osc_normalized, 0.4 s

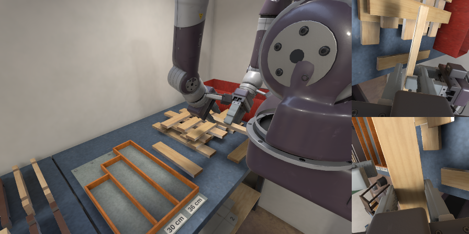R 296 -95 144, 1 69 -72, 0 -72 -69, 46. L 338 -41 183, 1 -70 -71, 0 -71 70, 28. Base. Camera 31 448 456, 64 -63 -44, -71 -71 -2

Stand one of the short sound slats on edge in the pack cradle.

[-0.005, 0.002, -0.002, 0.006, 0.004, -0.001, 0.23, 0.002, -0.025, -0.027, 0.000, 0.000, 0.000, 0.41, 0.000, 0.000, 0.000]
